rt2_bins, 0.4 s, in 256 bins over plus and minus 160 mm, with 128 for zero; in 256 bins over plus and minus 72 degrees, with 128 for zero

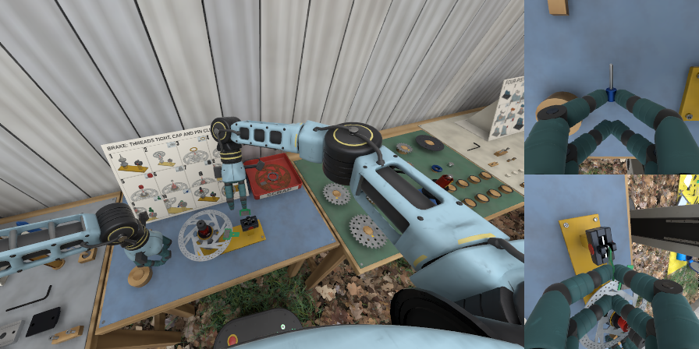R 438 -6 921, -53 3 -85, -85 3 53, 0, tips 19 -4 129, 19 7 130, -19 5 130, -19 -5 130. L 372 251 814, 0 0 -100, 11 -99 0, 5, tips 19 10 131, 19 -11 131, -19 -5 130, -19 5 130. Base. Camera 131 -14 1403, 64 -14 -76, -21 -98 0

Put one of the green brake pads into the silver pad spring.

0 128 127 128 127 128 129 255 128 128 128 128 128 128 128 128 128 128 128 128 128 128 128 128 128 128 255 128 128 128 128 128 128 128 128 128 128 128 128 128 128 128
